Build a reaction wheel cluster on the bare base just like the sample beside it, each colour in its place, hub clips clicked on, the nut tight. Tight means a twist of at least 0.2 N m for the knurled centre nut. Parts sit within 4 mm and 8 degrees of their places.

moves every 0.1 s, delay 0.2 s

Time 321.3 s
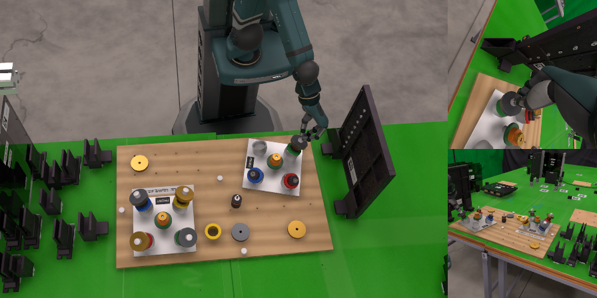C561 R585834447467590473588519456000t515540624i521550625m504549624e539735538

R495517496
R495516497
R497511498
R499506500502499501500
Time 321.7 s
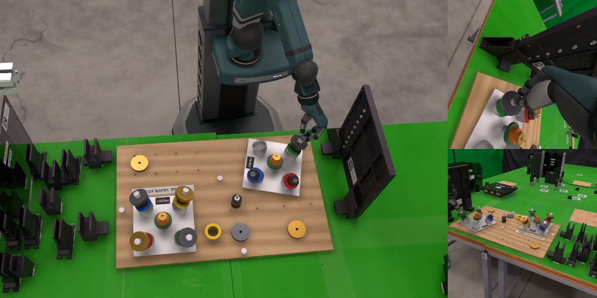C561 R584834447467590473587518454000t515540624i521550626m504547624e539735538

R500503501
R500501501
R501500501501499500500
R501498501
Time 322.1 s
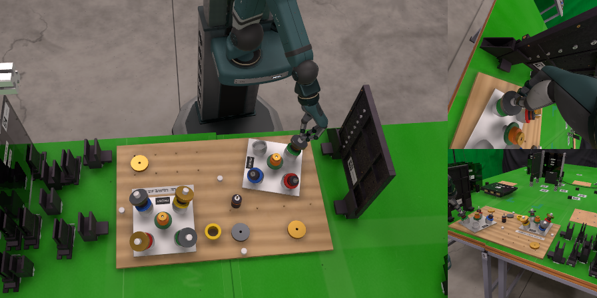C561 R584834447467591474587519455000t515540624i521550626m504547624e539736538

R501497501i499496499m500501500
R502495502500499500500t501507498m500500499
R503494502t501508497i499495498
R503493502501499500500t501509497
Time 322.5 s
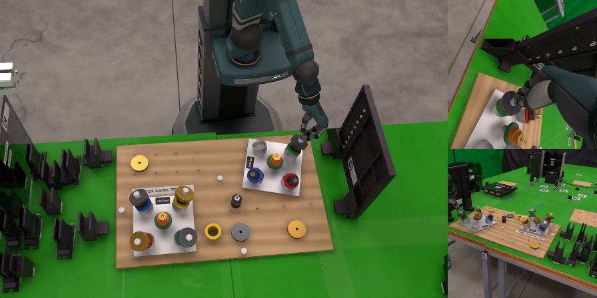C561 R585833448466591474588520456000t515541624i521550626m504548625e538736539

R502495502t502510496i500494497m500498499
R500498500t502513496i500493497
R499500500500500500500t502510497i500495498
Rt501502499i500501500m500501500
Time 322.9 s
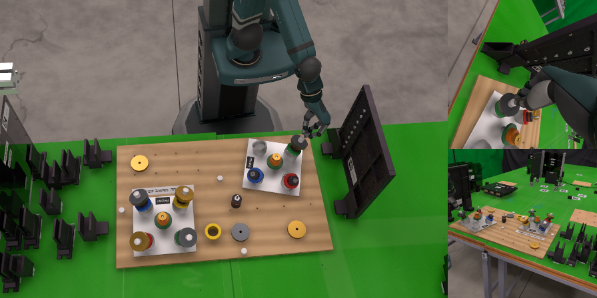C561 R586830449466591474588520457000t514541624i521549625m504549624e538735540

R500500500i500502500
Rt501502499m500501501
Rt501504499i500501500
R501495500t501501499i501505501m500503501
R502486500500501499500t500486501i501520503m500518502
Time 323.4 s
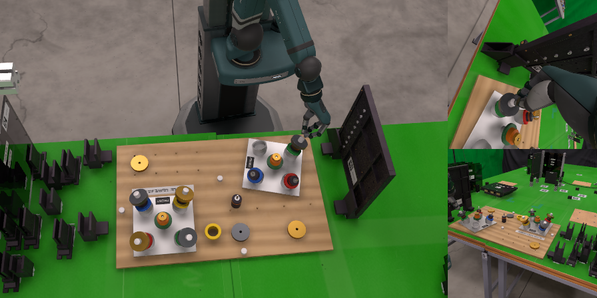C561 R586830449466591474588521457000t514539624i521548625m504550625e538735540

R499485494499505497500t501471501i503536503m500529502
R492493484498511494500t500466500i501536501m500531500
R486500477497515492500i499526499m500520499
R482504474497516491500i498514496m500514498
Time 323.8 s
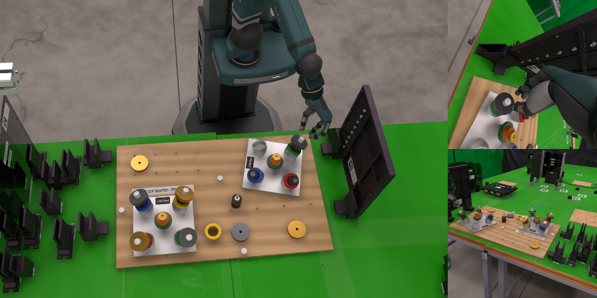C561 R586826447468591475586517452033t514522626i523569629m504570627e537735541

R481504473497517491500t501496499
R480505471497517491500t501499500
R479505470497517491500i500501499
R478505469498517492500
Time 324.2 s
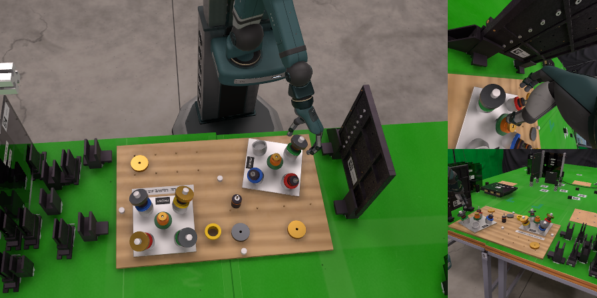C561 R579827436475594478573504432069t515504624i521589626m504588625e538736538

R478505468499516492500
R477505467499517491500
R476506466499517491500
R475506464500517491500
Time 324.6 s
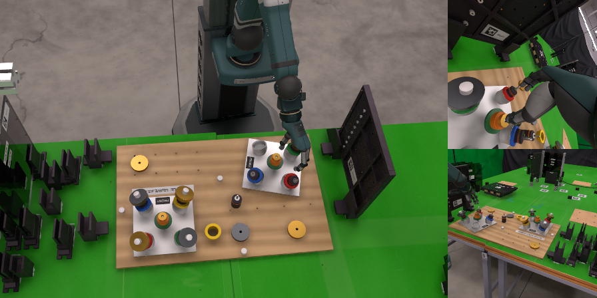C561 R570829423482597482554494416070t515504624i521589625m504589625e540736531

R475506463501517492500
R474506462501516492500
R472507461501517491500
R471507460502517491500
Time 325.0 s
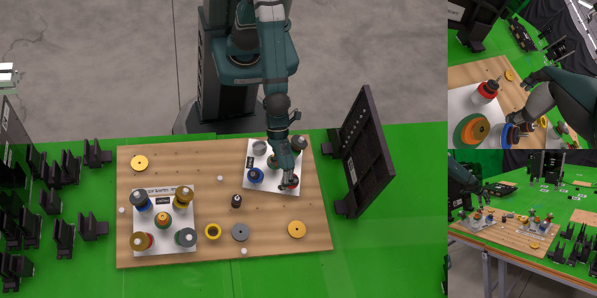C561 R561832411490598486532490406070t515504624i521589625m504589625e541738519

R471507458502516492500
R470508456503516492500
R469509455504517491500
R468510455504517491500
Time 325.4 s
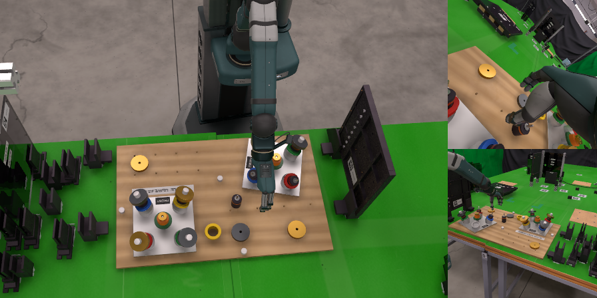C561 R548835392501600490504490401070t515504624i521589625m504589625e539743505

R472516461504514493500
R480526472503509496500
R488529483501505498500
R494524493
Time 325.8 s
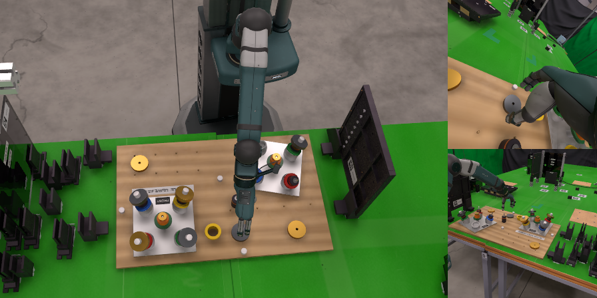C561 R536841375512599496481498402070t515504624i521589625m504589625e536753489

R498514499499501500500
R499506501
hold
hold
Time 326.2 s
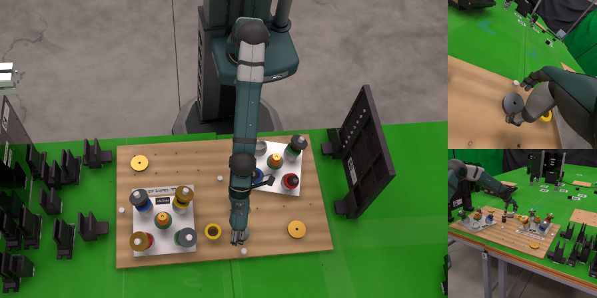C561 R534850372513599496478499403070t515504624i521589625m504589625e534759482

hold
hold
R500508500500500500500
R500515500
R500516500
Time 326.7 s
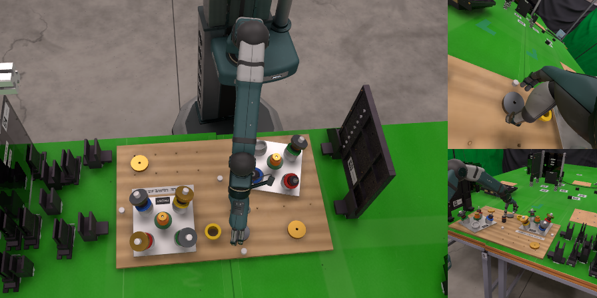C561 R534850372513599495478498403070t515504624i521589625m504589625e534759482

R500512500
R500507501
hold
hold
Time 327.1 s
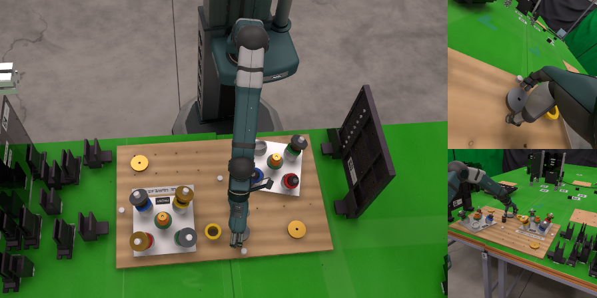C561 R534856372513599496478498403070t515504624i521589625m504589625e534761480

hold
Rt500505500i500494500m500495500
hold
Rt500505500i500494500
Rt500505500i500494500m500495500
Rt500504500i500495500m500495500
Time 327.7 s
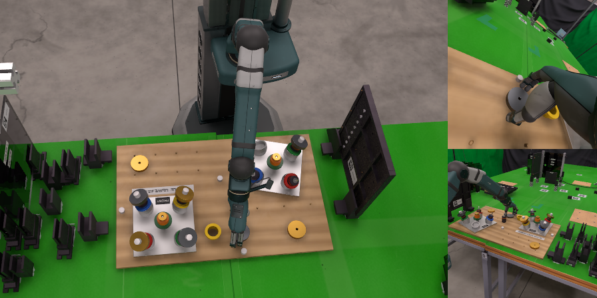C561 R534856372513599495478498403066t515506624i521586625m504588625e534761480

Rt500504500i500495500
Rt500504500i500500501m500495500
Rt500504500i500501500m500495500
Rt500499500
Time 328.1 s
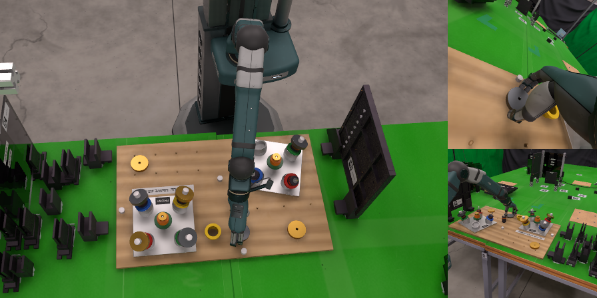C561 R534856372513599495478498403055t515511624i521580625m504583625e534761480

Rt500501500i500499500m500500501
Rt500508499i500495499m500498500
Rt501516498i499490499m500496499
Rt501519497i499488498m500494499
hold
R501500500t501519497i500487498m500492499
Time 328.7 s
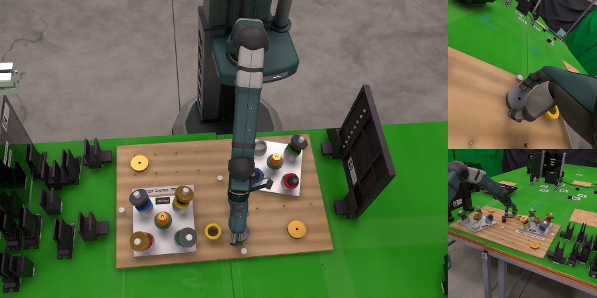C561 R534856372513599495478498403051t515514624i521580625m504580625e534761480

R500495500
R500489500
R500479499
R501475500
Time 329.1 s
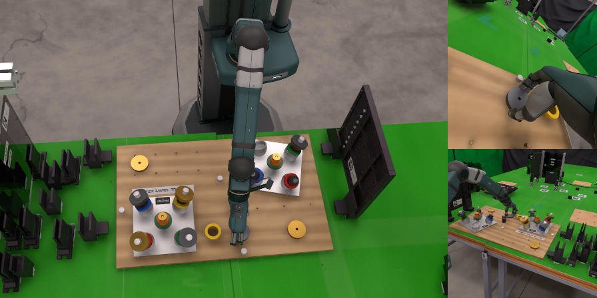C561 R534856372513599495478498403049t515515624i521579625m504579625e534761480

R500481500
R500492500
hold
hold
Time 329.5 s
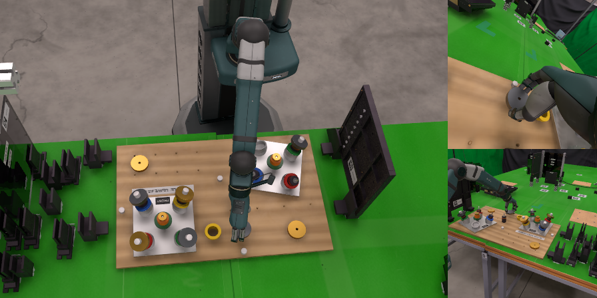C561 R534848372513599495478498403049t515515624i522579625m504579625e534758483

R500488500
R500478502501501499500
R500472512502504497500
R499472523505507495500
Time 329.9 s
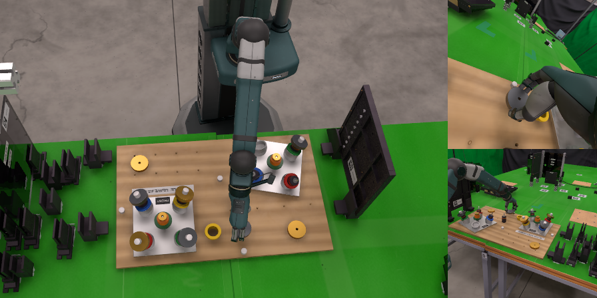C561 R534847372513599496478499403049t515515624i522579625m504579625e534758484

R499477531507510493500
R499483534508512492500
R499486534509512492500
R499486533510512493500
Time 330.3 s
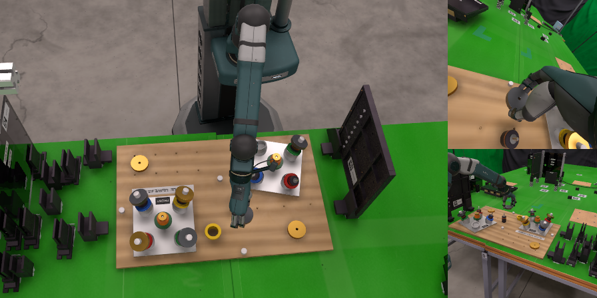C561 R534836379518598499470504405049t515515624i522579625m504579625e534751492

R499487532510512493500
R499487532511513494500
R499488532511513494500
R500491530511512495500
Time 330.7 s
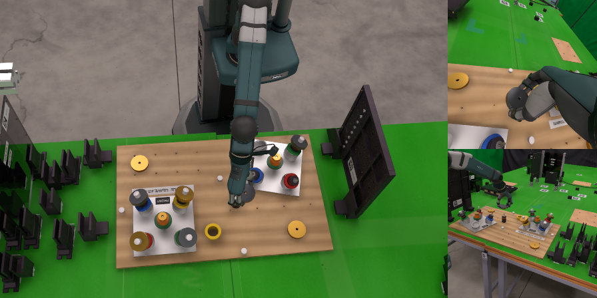C561 R535830394530595506455520413049t515515624i522579625m504579625e535745502

R503501526509509496500
R506511520506506498500
R506515513503502499500
R505513507
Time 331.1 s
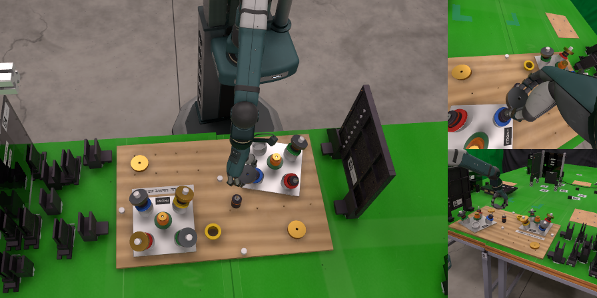C561 R537826408541590514442538428049t515515624i522579625m504579625e535742509

R503507503
hold
hold
hold
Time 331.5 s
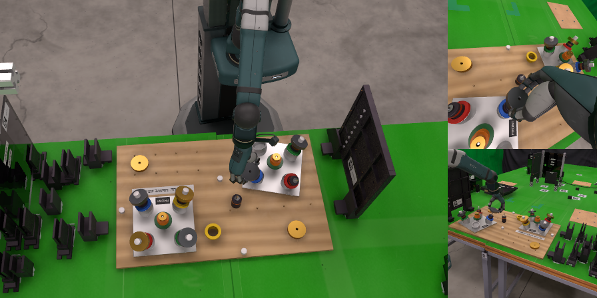C561 R539831412542589515441540430049t515515624i522579625m504579625e536741509

hold
hold
Rt502519497
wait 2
R499501500500499500500
R499504500500498501500
R500505501
R501504501
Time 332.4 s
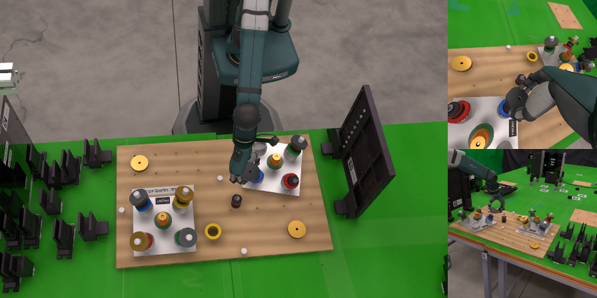C561 R539832412542589516441540430049t515515624i522579625m504579625e536742509

R501503502
R501503502500500500500
R502504502
R503506502
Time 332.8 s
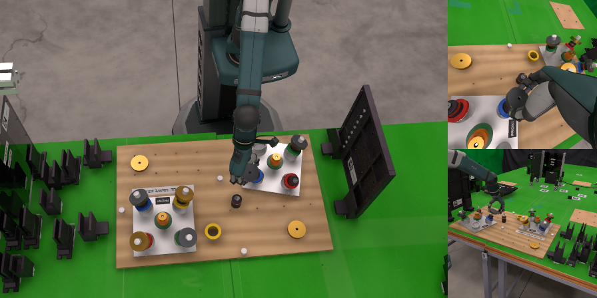C561 R539834413542589517442540429049t515515624i522579625m504579625e536742509

R503507502
R503507502
R502506502499499500500
R502505502
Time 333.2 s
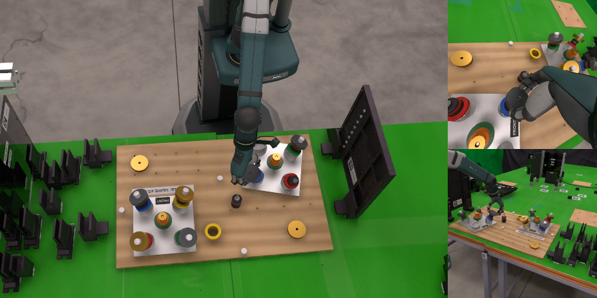C561 R540837414542589517442540429049t515515624i522579625m504579625e536742508

R501502501500500500500
hold
hold
R500500500t501510499i499494499m500496499
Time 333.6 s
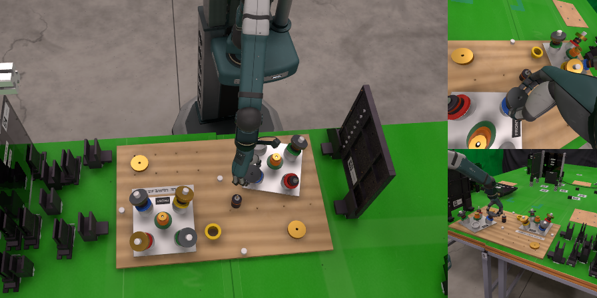C561 R541839414542589516443540428049t515515624i522579625m504579625e536742508

Rt499500500i500500501m500499500
Rt500498500i500502500m500502500
Rt500496500i500504500m500504500
Rt500491500i500509500m500510500
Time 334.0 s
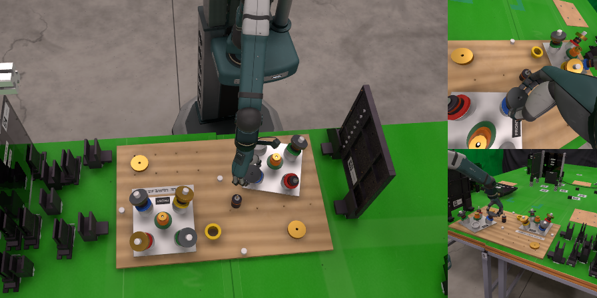C561 R541839414542589516443540428051t515513624i521580625m504579625e536742508

hold
Rt500495500i500505500m500505500
hold
R498494499
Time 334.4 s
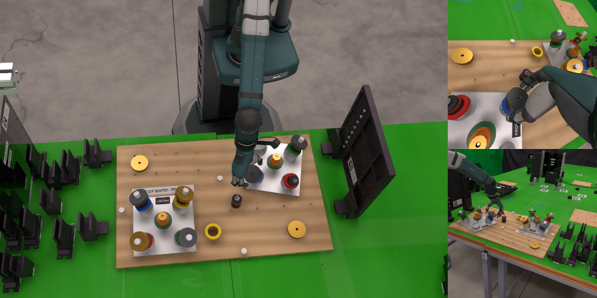C561 R541839414542589516443540428066t515506624i521587626m504587625e536742508

R494484496500501500500
R491477487499499501500
R490475476496495502500
R493483468494491504500
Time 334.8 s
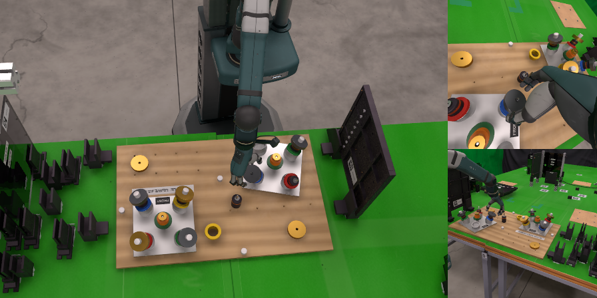C561 R539834413542590516442540428069t515505624i521588625m504588625e536742509

R498497465492487505500
R501507463491486506500
R503511463491486506500
R503511463491485507500
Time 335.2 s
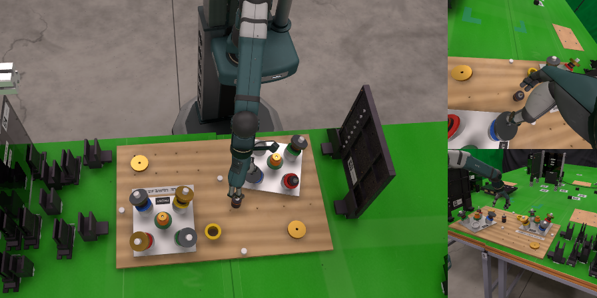C561 R536829401535593514450531419069t515505624i521589625m504588625e535744503

R504511462491485507500
R504512461491485508500
R504512460492485508500
R504512459492486509500
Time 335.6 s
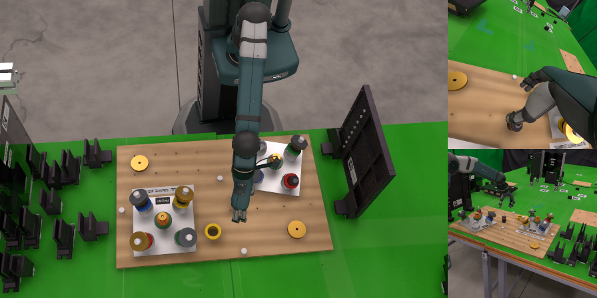C561 R537835382520598508470514406069t515505624i521589625m504588625e535751492

R503513458493486509500
R503516461494487508500
R503522469495490507500
R502523480496494504500
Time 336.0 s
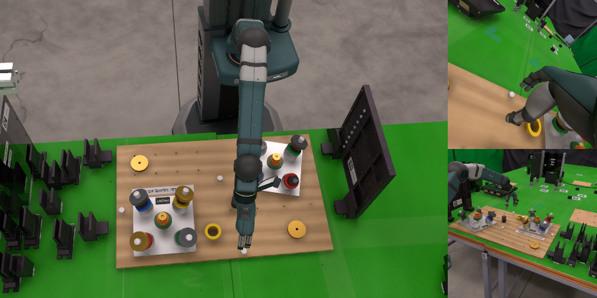C561 R537840364506600502490503401069t515505624i521589625m504588625e535762479

R501520491498497502500
R501513498
hold
hold
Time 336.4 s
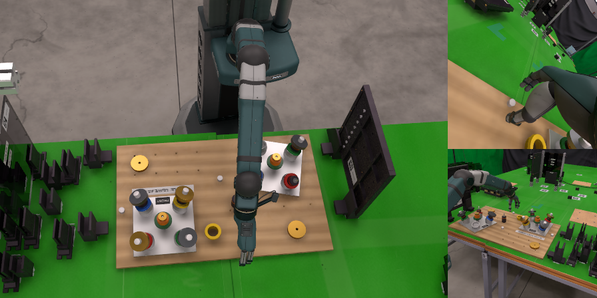C561 R537848357500600499498499400069t515505624i521589625m504588625e536772471

R500500500
hold
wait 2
R500507501t500513500i500488500m500488500
R500514502
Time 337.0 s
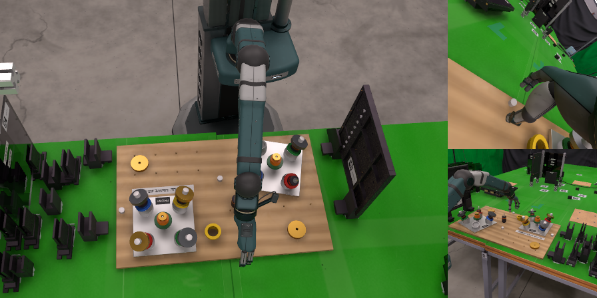C561 R537850357500600499498499400069t515505624i521589625m504588625e536772471

R500516501t500512500i500488500m500488500
R500512500t500510500i500489500m500489500
R500507500t500508500i500495500m500495500
Rt500502500i500495500m500495500
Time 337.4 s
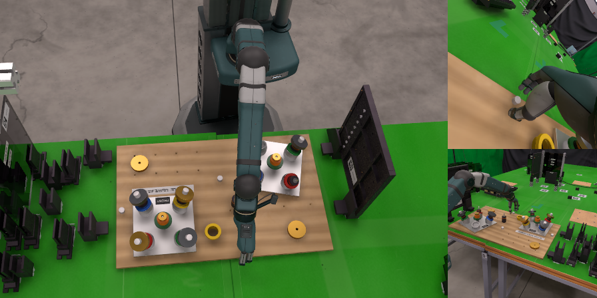C561 R537854357500600499498499400046t515516624i521577625m504577625e536773470

Rt500503500
Rt500502499i500496499
Rt500504500i500495500m500495500
Rt500504500i500495500m500495500
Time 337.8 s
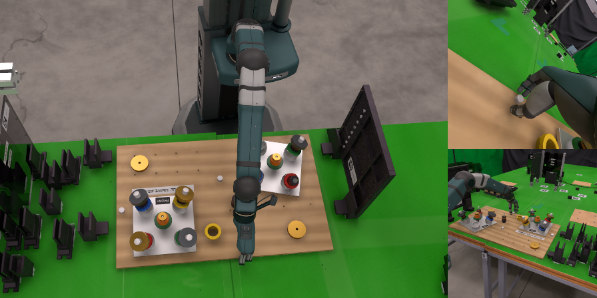C561 R537856357500600499498499400032t515523625i521570625m504570625e536774470

Rt500503500m500495500
Rt500504500i500495500m500495500
Rt500504500i500495500m500495500
Rt500504500i500495500m500495500
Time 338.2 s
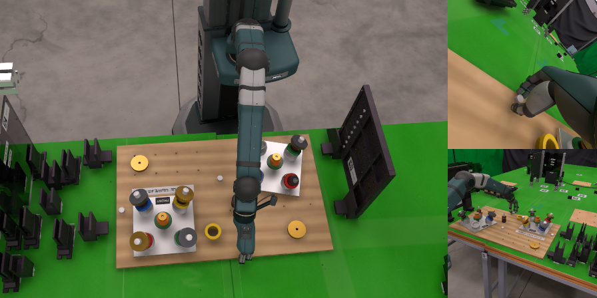C561 R537856357500600499498499400023t515527624i521565625m504565625e536774470

Rt500504500i500495500m500494500
Rt500504500i500495500m500494500
Rt499502500i500495500m500494500
Ri500498499m500499499
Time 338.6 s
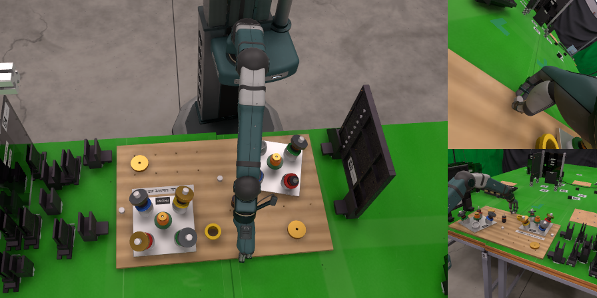C561 R537856357500600499498499400013t516531624i521559626m504559626e536774470

Rt500506498i499497498m501499498
Rt501511497i499496498m501498498
R500499500
R500494500t501507498i500497499
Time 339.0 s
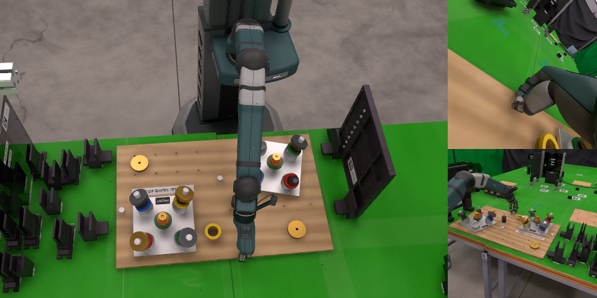C561 R537856357500600499498499400011t515531624i521557625m504558625e536774470

R500488500i500496499
R500481501
R500477501
R500483500
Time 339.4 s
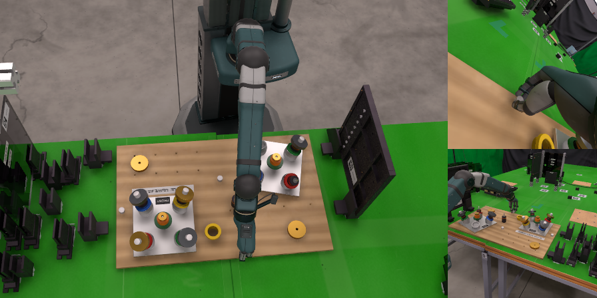C561 R537852357500600498498498400010t516532624i521557625m504558626e536773470

hold
hold
R500500500
R500498500
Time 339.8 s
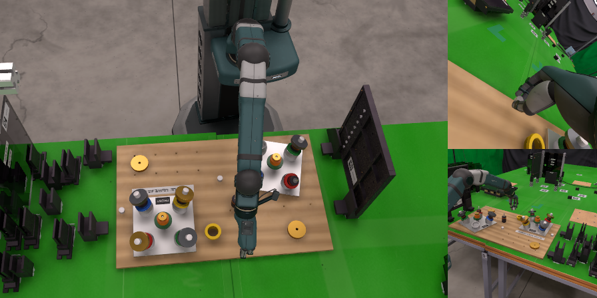C561 R537847357500600498498498400010t516532624i521557625m504558626e536770472

R500488500
R500478503501501499500
R499473517503504497500
R497474531505508494500
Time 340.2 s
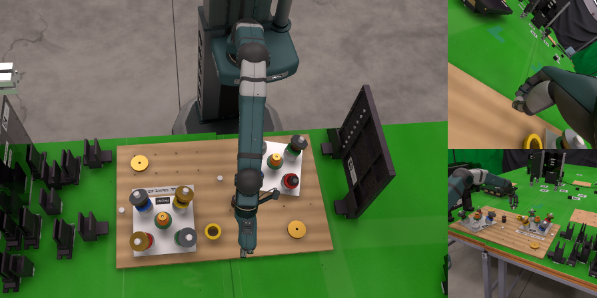C561 R537844357500600499498499400010t516532624i521557625m504558626e536770472

R496479541507512493500
R496485546509513492500t500507498i500495498m500496498
R495487546510514492500t500508498
R495487546510514493500t500509498
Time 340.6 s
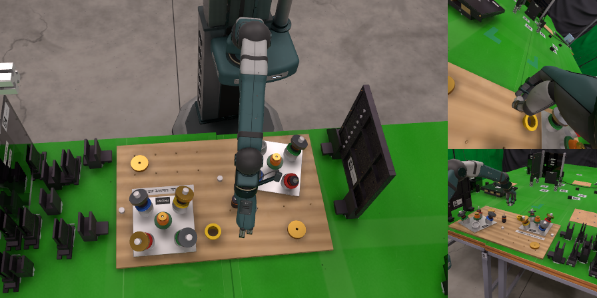C561 R537834369508600504487505401010t516532624i521557625m504558626e535759482

R495488546511514493500
R496489545511514494500i499496499
R496489543512513494500
R496491542512513495500
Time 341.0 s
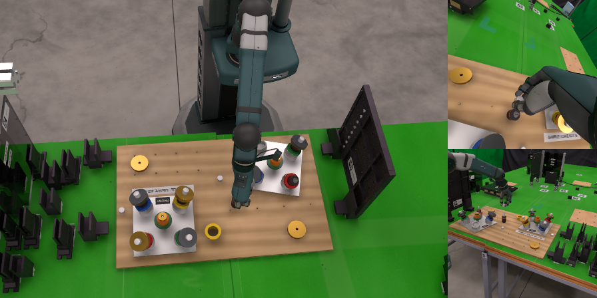C561 R536828392523596515466523409009t516532624i522556625m504558625e535749495

R500501536509510496500
R504511528507507498500
R505515517504503499500t500507498m500496499
R505514508t500506498i500496499
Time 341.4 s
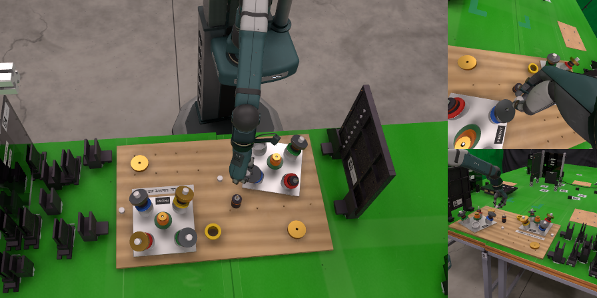C561 R536826407532592522454536418010t516533624i521557625m504558625e535743506

R503508503i500497499m500497499
hold
hold
R500500500
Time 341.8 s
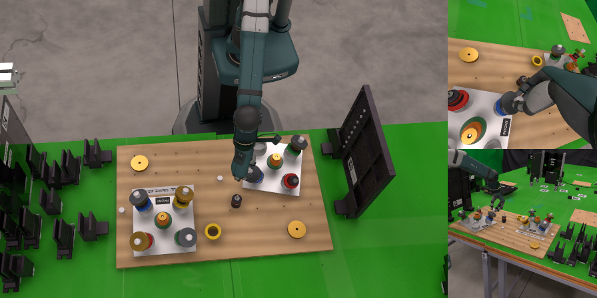C561 R539831412534591525453539421010t516532624i522557625m504558626e536742507

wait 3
R500502499501503499500
R501505498501506498500
R502506499
R502505501
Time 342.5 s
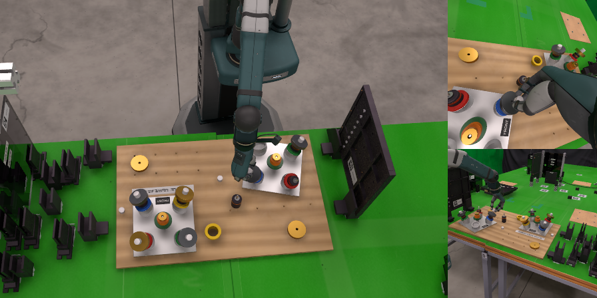C561 R539832412535591525452540422010t516532624i522557625m504558626e536743507

R501504502
R501504501
R502504501
R502504501
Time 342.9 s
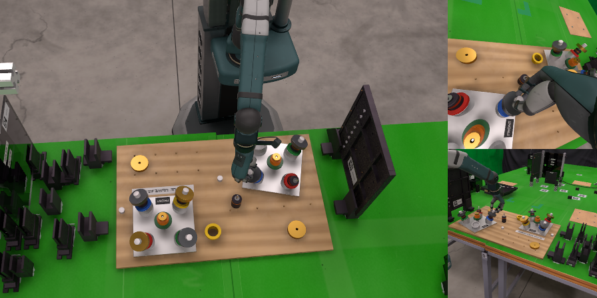C561 R540834412537590524449541424010t516532624i522557625m504558626e536743506

R501503501
R501502501
hold
hold
